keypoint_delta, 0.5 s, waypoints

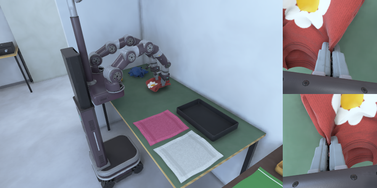R 138 776 1431, -12 97 21, -43 -24 87, 8. L 87 773 1539, 12 97 -21, -43 24 87, 7. Base. Camera 1629, -4 52 85, 100 7 0

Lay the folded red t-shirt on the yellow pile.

R474455499499500504502502496 L473456498505498494499501507 B500500500
